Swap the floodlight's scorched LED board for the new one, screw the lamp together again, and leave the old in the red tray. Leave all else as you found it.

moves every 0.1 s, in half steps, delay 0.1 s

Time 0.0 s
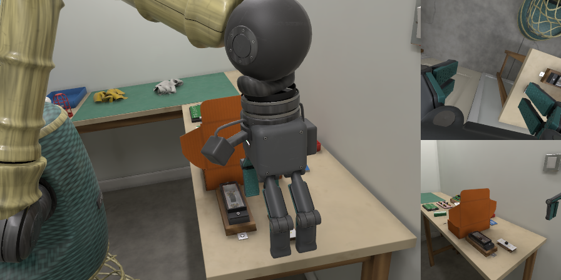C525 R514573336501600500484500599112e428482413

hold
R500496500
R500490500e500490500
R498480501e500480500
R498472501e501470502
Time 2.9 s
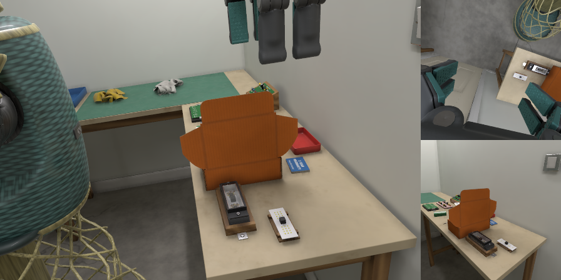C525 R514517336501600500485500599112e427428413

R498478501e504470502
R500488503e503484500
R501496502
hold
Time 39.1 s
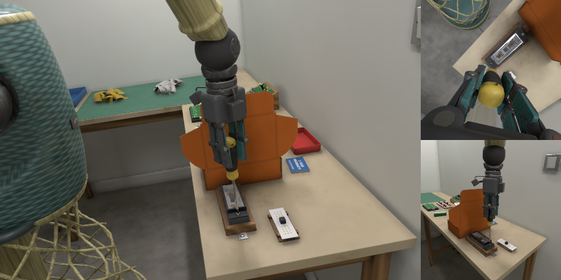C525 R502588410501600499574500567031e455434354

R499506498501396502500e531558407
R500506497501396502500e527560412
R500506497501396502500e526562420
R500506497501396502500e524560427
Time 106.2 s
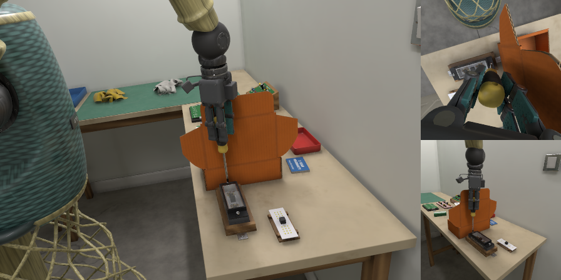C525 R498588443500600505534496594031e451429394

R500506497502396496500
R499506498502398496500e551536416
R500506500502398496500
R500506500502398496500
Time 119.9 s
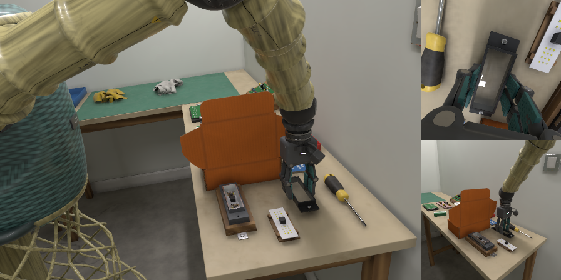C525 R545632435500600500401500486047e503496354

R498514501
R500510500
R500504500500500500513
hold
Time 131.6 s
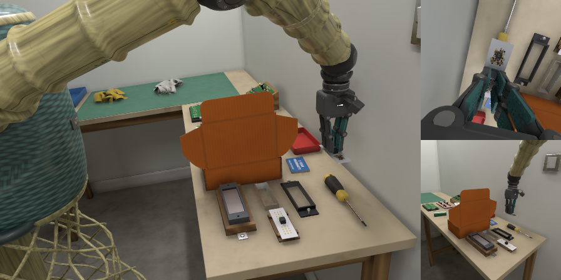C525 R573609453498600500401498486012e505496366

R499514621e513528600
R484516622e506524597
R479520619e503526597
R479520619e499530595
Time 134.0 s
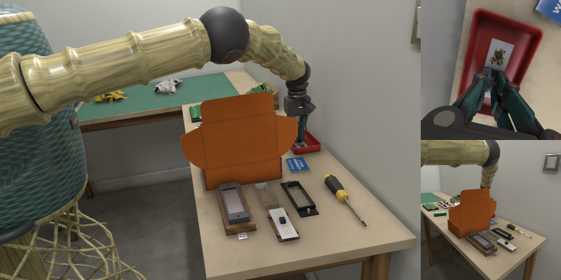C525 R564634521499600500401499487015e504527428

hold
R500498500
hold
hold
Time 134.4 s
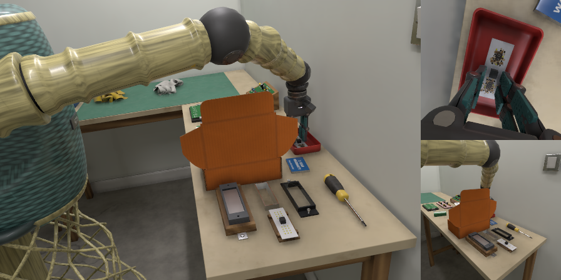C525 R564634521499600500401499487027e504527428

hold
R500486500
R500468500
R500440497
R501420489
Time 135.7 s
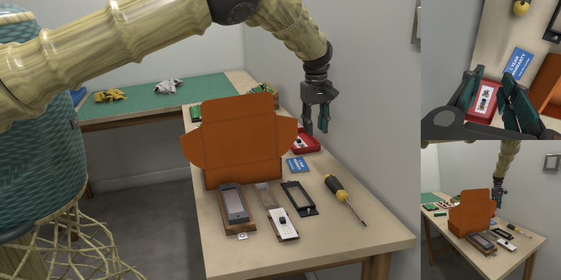C525 R571612484500600500401500487034e508504394

R517492377e494480403
R507494377e490480401
R484498380e483476398
R462500385e476468399
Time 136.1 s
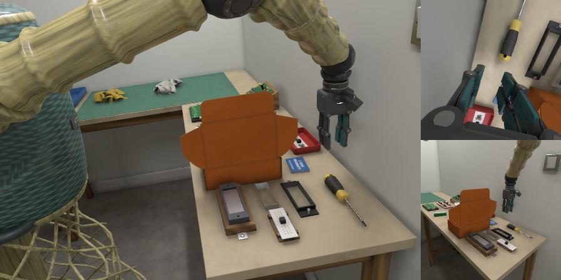C525 R575610457500600500401500487034e507499372

R438506396e471468403
R419508411e466464409
R407512418e463464417
R401514423e461466421
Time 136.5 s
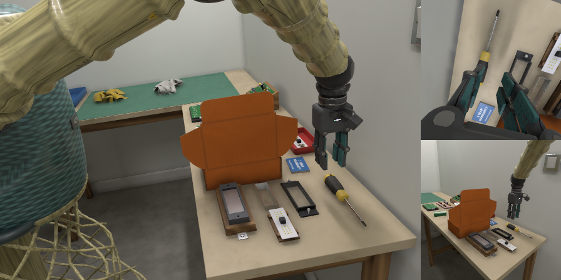C525 R562612433500600500401500487034e501492350

R400514426e459470425
R402514427e460474430
R412518434e464482439
R429522446e473492453
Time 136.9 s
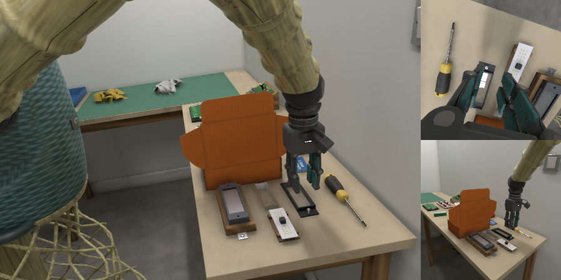C525 R541615415500600500401500487034e491485332

R457526468
R481524489
R493516498
hold
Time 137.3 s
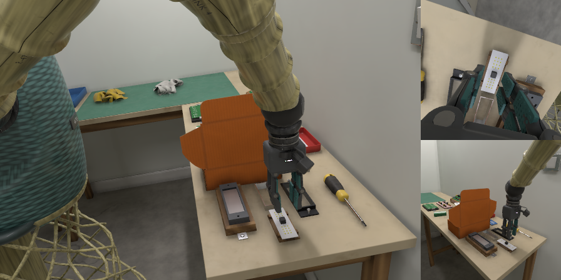C525 R530620407500600500401500487034e488484326

hold
hold
R501500502
hold
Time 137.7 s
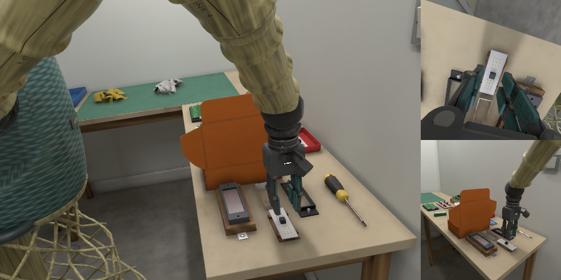C525 R530621407500600500401500487034e488484326

R501500502
hold
hold
hold
R496510508502500499493
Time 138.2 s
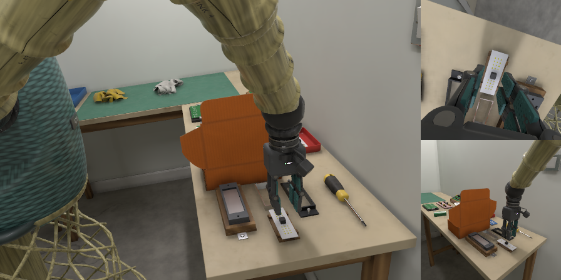C525 R531621407500600500401500487034e488485327

R492522516
R490536523
R490540523
R493534513e518518519
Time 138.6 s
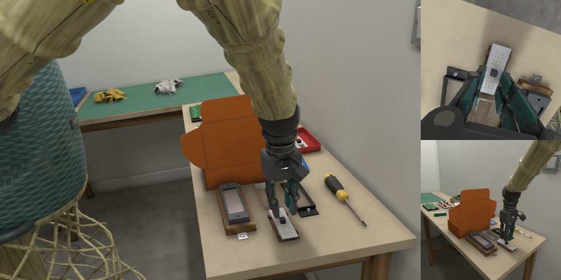C525 R529627411500600500401500487027e491486330

R497522505e511514507
R497510500500500500500e504508502
hold
R500498500500500500482
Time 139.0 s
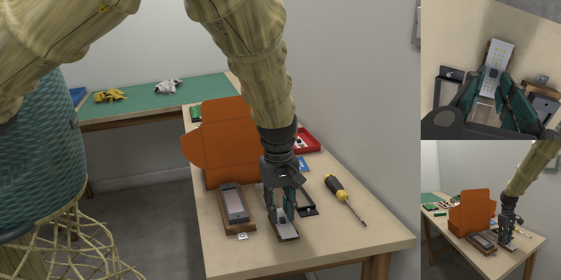C525 R528631412500600500401500487027e494489333

hold
hold
hold
hold
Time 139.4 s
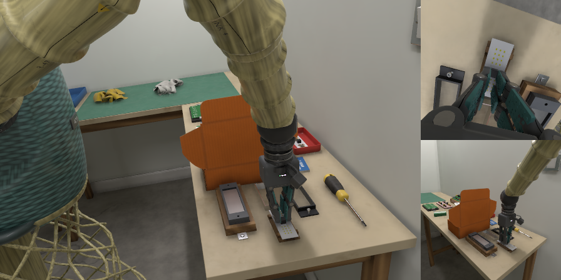C525 R528631412500600500401500487012e494489333

hold
R500500500500500500496
hold
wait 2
R499488498
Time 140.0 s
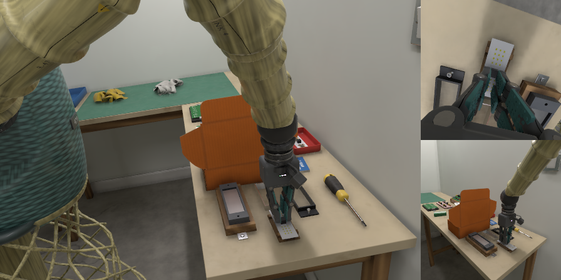C525 R528631412500600500401500487012e494489333

R499474498
R498450501
R494432505e474466483
R472434522e477462493
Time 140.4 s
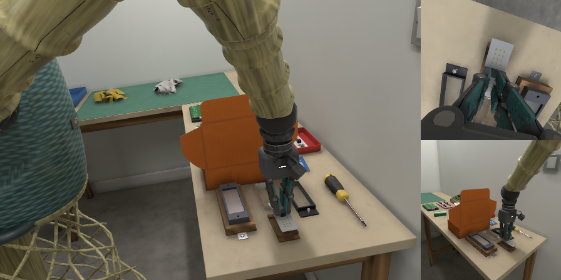C525 R528623412500600500401500487012e491485331

R445450541e486460514
R425472554e496462537
R416492561e504470550
R416500561e509476557
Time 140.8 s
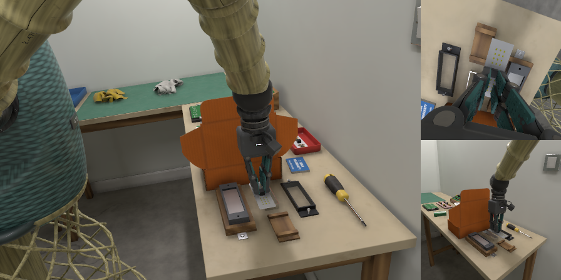C525 R515614421500600500401500487012e488477334

R424506555e510482558
R444524539e517498550
R467540523e522516541
R486540511e520520525
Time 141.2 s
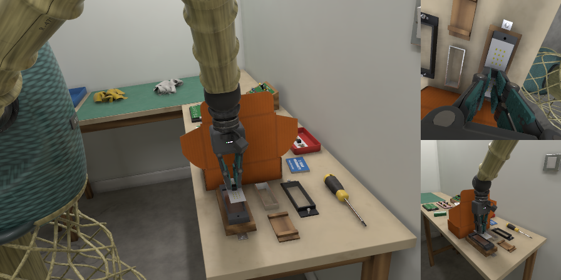C525 R500618431500600500401500487012e490473347

R497530502
R500514500
hold
hold
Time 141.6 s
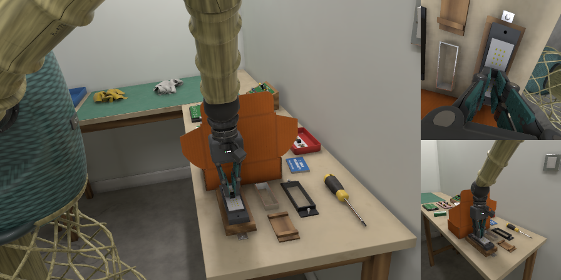C525 R500623432500600500401500487012e493476351

R500500500
R500502500
R501504502
R501506502
R498508501
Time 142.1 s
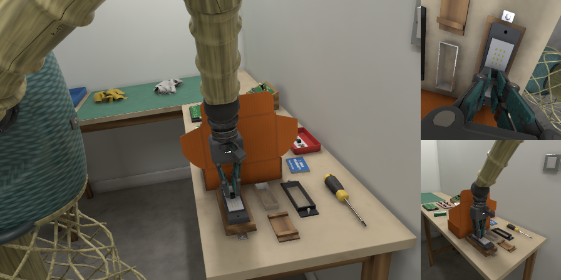C525 R500624432500600500401500487012e493476351

R498508501
R500510500
R500510500
R500508500
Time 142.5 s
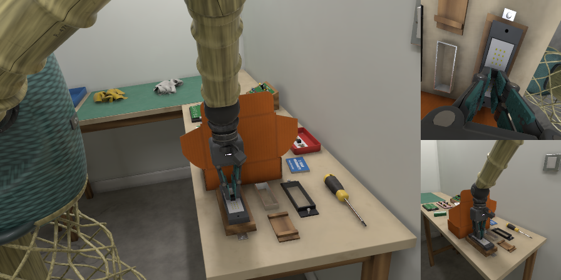C525 R500626432500600500401500487012e494477353

hold
R500500500
hold
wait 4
R500500500500500500512
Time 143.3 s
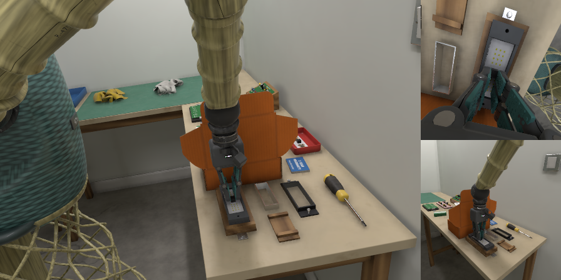C525 R500626432500600500401500487012e495478353

hold
hold
hold
R500494503
R500482503
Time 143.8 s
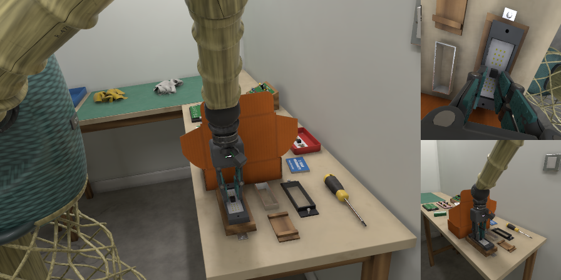C525 R500626432500600500401500487024e494478353

R508466501
R527452505
R551454510500500500536e490494477
R584474515e507518487
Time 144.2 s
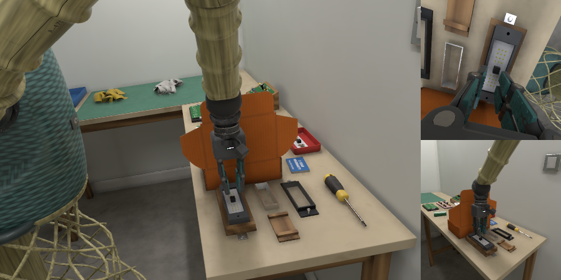C525 R502619432500600500401500487024e492474350

R593504518e521534504
R581528515e527542515
R554538511e525538519
R525534506e518526516
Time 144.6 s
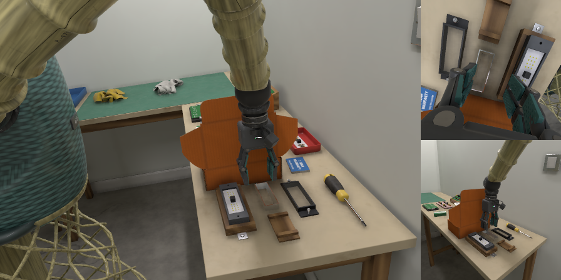C525 R520619436499600500401499487060e495481350

R507524502
hold
hold
hold
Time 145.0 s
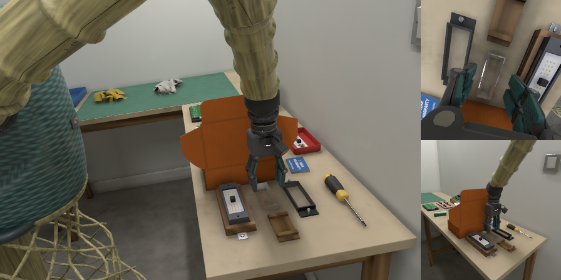C525 R524624437500600500401500487060e498484352

hold
R499512506500498500492
R499526511
R497538512
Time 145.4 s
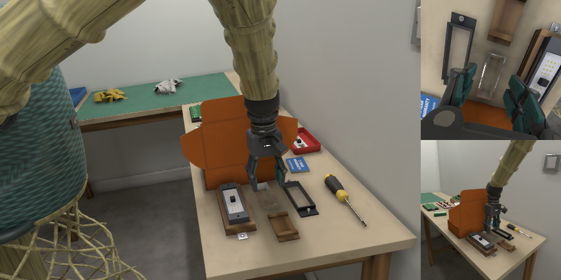C525 R524625437500600500401500487059e498485353

R497542512e515524526
R496534508e512522516
R498522504e507514509
R500510500e504506505
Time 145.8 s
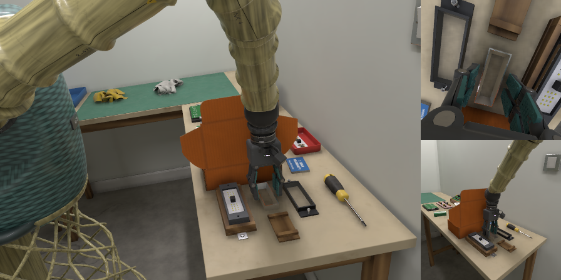C525 R523633440500600500401500486052e501490358

Re501502502
hold
R498500501500500500483
hold
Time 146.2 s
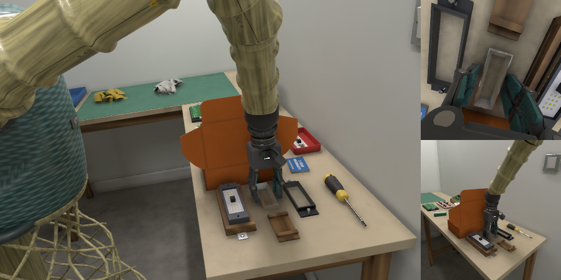C525 R524635439500600500401500486052e502490358

hold
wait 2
R500498500500500500497
hold
hold
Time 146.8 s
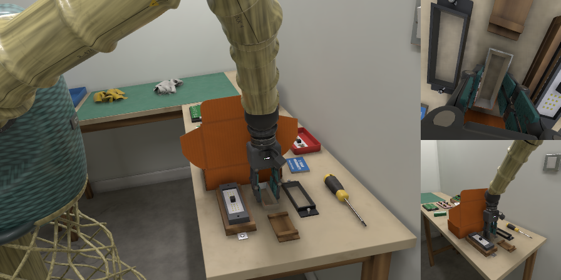C525 R523635440500600500401500486037e502490359

hold
R500486500
R500468500
R498442501e481468479
R493420498e474458470
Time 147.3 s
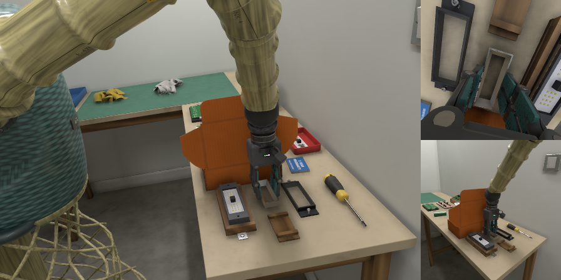C525 R524631440500600500401500486037e501488357

R470422485e466448463
R443436473e461446460
R416466462e463456463
R408494458e471466470
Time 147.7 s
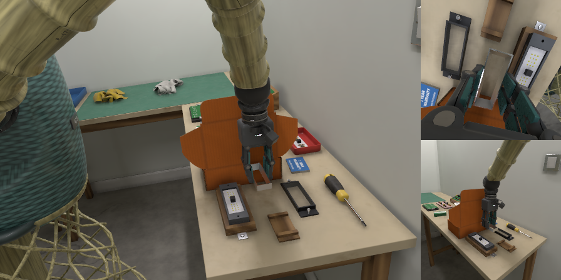C525 R517615436500600500401500486037e493477350

R426520464500502500500e487486487
R451538477e504504505
R476542489498500501500e513516513
R492534499
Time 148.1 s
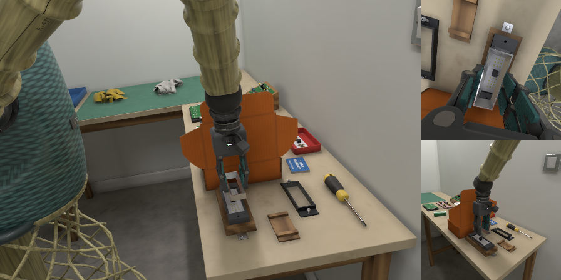C525 R501618429501600501401501487037e490473346

R498518501
hold
hold
hold
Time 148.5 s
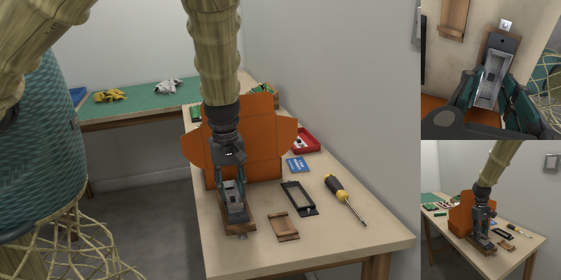C525 R500623428500600500401500487037e492475349

R502502499
R502504499
R500506500
R500506503
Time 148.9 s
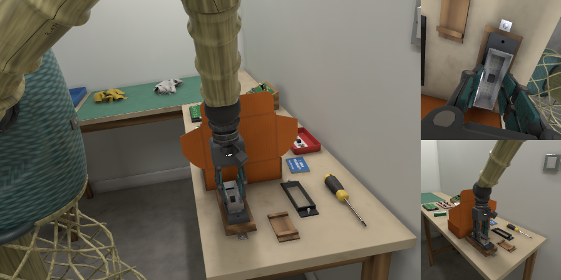C525 R500624428500600500401500487037e492476348

R500508503
R500510500
R500510500
R498508501
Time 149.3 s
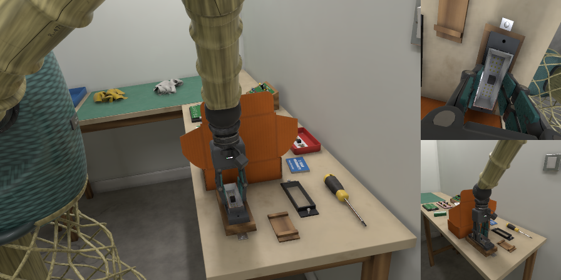C525 R500626428500600500401500487037e493477350

R498504501
hold
hold
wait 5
R500500500500500500511
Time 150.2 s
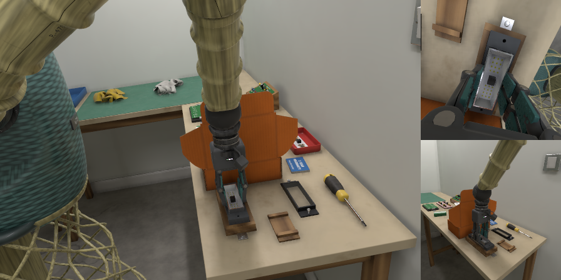C525 R500626428500600500401500487037e494477350

R500498500
R500488500
R501474502
R514458502
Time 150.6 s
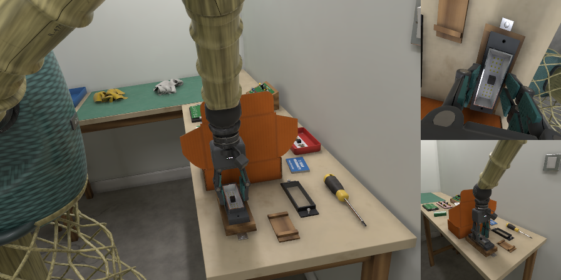C525 R500625428500600500401500487049e493477350

R535448503500500500521
R565464505e495506474
R593486508e512528483
R606498508e520536497
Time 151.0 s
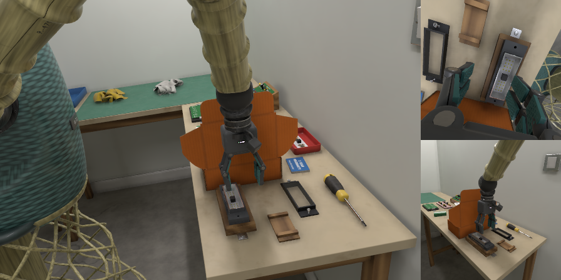C525 R511616429500600500401500487069e490474345

R607500510e521536504
R604500509e522538508
R600506507e524538514
R582526507e526540520
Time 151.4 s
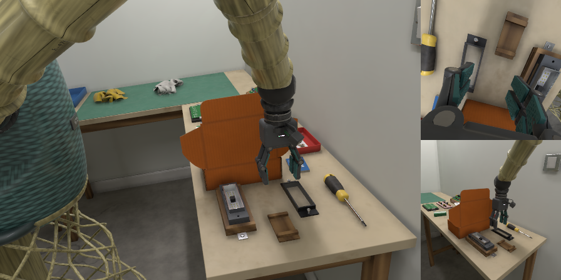C525 R534616431499600500401499487070e495482345

R557542504e526542523
R527540502e518530516
R507528502e510518510
R498514501
